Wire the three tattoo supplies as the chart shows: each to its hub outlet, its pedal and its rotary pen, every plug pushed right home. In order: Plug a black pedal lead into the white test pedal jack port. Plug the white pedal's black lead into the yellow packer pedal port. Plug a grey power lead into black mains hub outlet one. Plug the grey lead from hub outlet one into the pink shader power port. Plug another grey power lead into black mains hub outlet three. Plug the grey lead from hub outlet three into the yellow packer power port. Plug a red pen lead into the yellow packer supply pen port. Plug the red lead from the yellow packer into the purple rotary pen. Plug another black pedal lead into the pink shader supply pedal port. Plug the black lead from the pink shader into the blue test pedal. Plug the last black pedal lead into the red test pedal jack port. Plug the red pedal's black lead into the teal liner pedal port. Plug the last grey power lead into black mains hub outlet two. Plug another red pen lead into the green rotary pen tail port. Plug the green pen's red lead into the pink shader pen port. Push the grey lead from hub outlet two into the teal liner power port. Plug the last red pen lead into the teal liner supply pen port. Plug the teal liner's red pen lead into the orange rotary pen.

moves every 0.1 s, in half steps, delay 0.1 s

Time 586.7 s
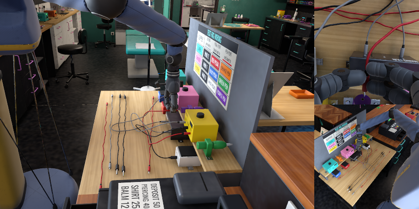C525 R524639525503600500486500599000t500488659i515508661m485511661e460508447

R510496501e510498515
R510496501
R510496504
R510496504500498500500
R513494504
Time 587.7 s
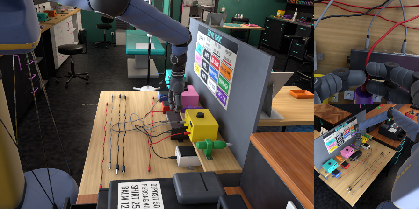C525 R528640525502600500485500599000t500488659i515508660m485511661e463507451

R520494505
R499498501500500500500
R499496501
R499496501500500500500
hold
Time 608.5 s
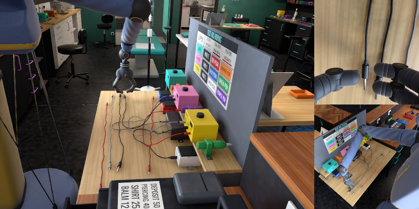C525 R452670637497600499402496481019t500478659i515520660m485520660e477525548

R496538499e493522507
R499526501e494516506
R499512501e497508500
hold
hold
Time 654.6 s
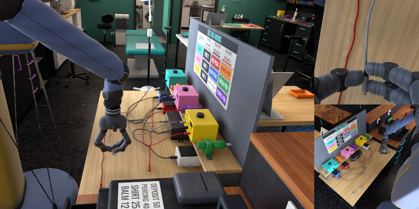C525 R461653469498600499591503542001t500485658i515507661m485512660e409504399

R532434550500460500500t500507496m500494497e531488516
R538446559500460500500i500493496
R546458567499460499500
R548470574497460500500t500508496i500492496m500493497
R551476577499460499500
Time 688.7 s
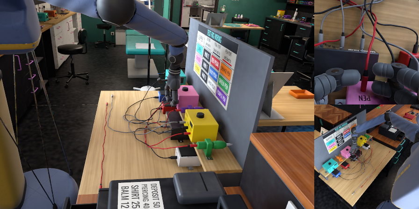C525 R524640551500599515483485597020t500478659i515520660m485521660e465513457

R458444509500496500500
R437442522497488500500
R426462548497476500500e509480511
R423486573497466500500
R422498586494462500500
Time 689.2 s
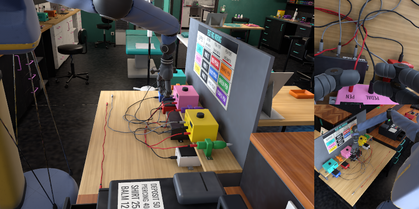C525 R511630558499599514471486595020t500478658i515521660m485521660e466508457

R421500585494460500500
R421498582494460500500
R422496580497462500500e528502566
R421496582497462500500e529496573
R421498582496462499500
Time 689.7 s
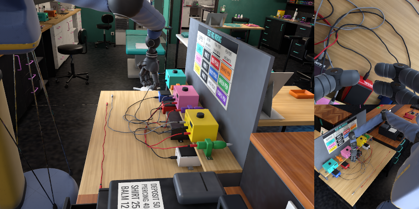C525 R490630580495599509439490579020t500478658i515521660m485521660e474508475

R421498585496460499500
R422496583497460497500
R421498582497462497500
R421498582497462497500e518504596
R419498583497462497500e517494603
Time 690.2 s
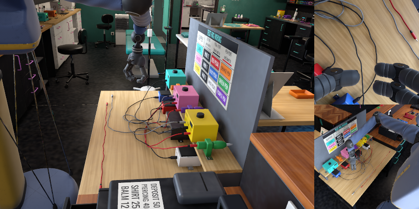C525 R467630604496600504413494549020t500478658i515521660m485521660e480510500

R419498583497462497500e517464614
R419498583497462497500e512466620
R423498582497462497500e505488607
R422508580500462497500e496512605
R426524573500464497500e492520601
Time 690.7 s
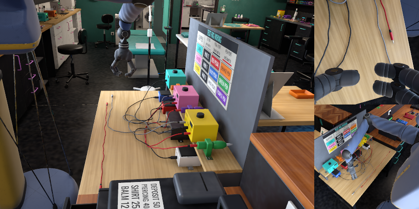C525 R447631626498600501401498515020t500478658i515521660m485521660e482505531

R433544566500468497500
R441562557500474497500
R451572547500480497500
R464576537500484497500
R474568524501488499500
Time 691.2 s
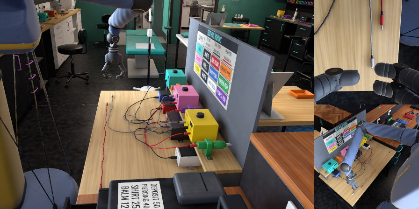C525 R433648640500600499400500492020t500478658i515521660m485521660e477517553

R482548516501492499500e489532520
R487524507
hold
R499498501
hold
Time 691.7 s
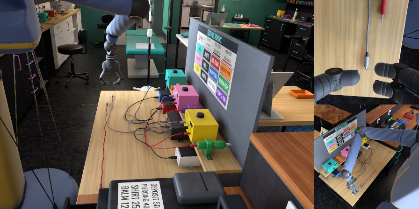C525 R430655642500600500401500488020t500478658i515521660m485521660e476522557

hold
hold
R499514499t500501500i500499500m500499500
R499532496500498500500t500504499i500497499m500497499
R497554492t500502500i500499500m500499500
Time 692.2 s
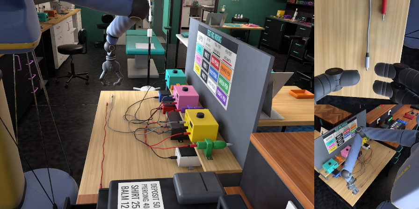C525 R431659642500600500401500487017t500480658i515519659m485519660e475524556

R497566489500498500500t500504499i500497499m500497499
R498566490501496499500t500499500i500499500m500499500
R499552496t500502499i500498499m500498499e493532493
R499538499t500498501i500500501m500500501e494522497
R497528500t500499501e496518499
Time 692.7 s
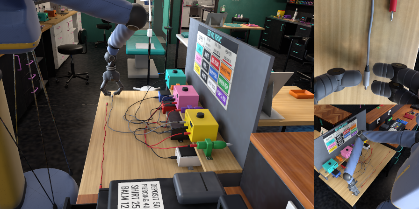C525 R431674640500600500401500486014t500481658i515518659m485518659e473534556

R497514500m500501501
hold
hold
hold
Rt500504500i500496500m500496500
Rt500505500i500495500m500495500
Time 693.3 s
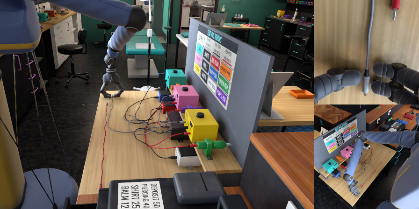C525 R430676640501600500401501486012t500482659i515517660m485517660e473535556

Rt500505500i500495500m500495500
Rt500504500i500495500m500495500
Rt500503500i500495500m500495500
Rt500498500i500495500m500499500
Ri500494500
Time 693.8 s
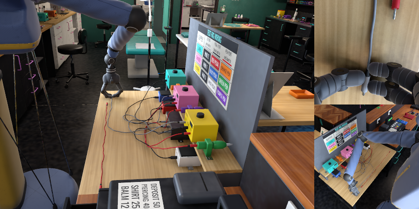C525 R430676640501600500401501486003t500486659i515511661m485512661e473535556

Rt500503498i500498498m500497498
R499498501i500499498m500496498
R499488501
R499474501500502500500
R503456500500512500500
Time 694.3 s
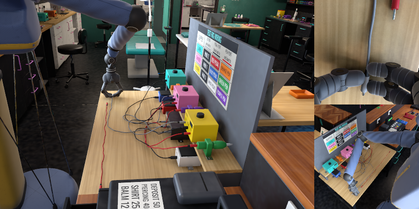C525 R431672640501600501401501487002t500486658i515510660m485511660e473533555

R507444501501522499500
R511432503500530497500
R516426504500536497500e511462491
R520426505499540496500e511460494
R523432505499540496500e508464497
